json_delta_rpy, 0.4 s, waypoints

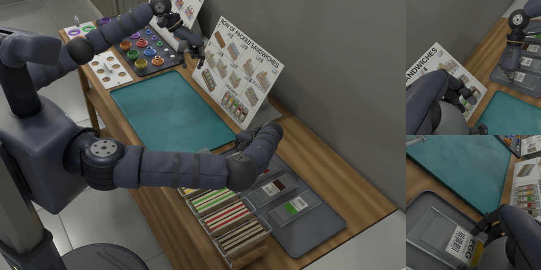R 566 -362 24, 1 1 -100, 41 91 2, 30, tips 15 16 124, 16 77 126, 6 44 67, -10 40 60, -21 40 54. L 605 -114 296, -21 -12 -97, -50 87 0, 19, tips 15 -23 124, 15 -71 125, 7 -43 74, -10 -40 66, -21 -39 60. Base. Camera -345 -781 1111, 59 39 -71, 55 -83 0

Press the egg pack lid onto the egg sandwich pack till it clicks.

{"right": {"position": {"x": -1.3, "y": 0.5, "z": 33.7}, "rotation": {"roll": 0.1, "pitch": 0.2, "yaw": 0.0}, "grip": 0.15, "thumb": {"thumb_x": 0.6, "thumb_y": 13.4, "thumb_z": -2.0}, "index": {"index_x": 1.4, "index_y": -14.0, "index_z": -2.1}, "middle": {"middle_x": 0.0, "middle_y": 0.0, "middle_z": -3.7}, "ring": {"ring_x": 0.0, "ring_y": 1.0, "ring_z": -2.1}, "little": {"little_x": -0.1, "little_y": 1.3, "little_z": -2.5}}, "left": {"position": {"x": 0.3, "y": -0.3, "z": -0.1}, "thumb": {"thumb_x": -0.1, "thumb_y": -0.1, "thumb_z": 0.0}, "index": {"index_x": -0.3, "index_y": -0.2, "index_z": 0.0}, "middle": {"middle_x": 0.0, "middle_y": -0.1, "middle_z": 0.2}, "ring": {"ring_x": 0.0, "ring_y": 0.1, "ring_z": -0.3}, "little": {"little_x": 0.2, "little_y": 0.0, "little_z": -0.1}}}
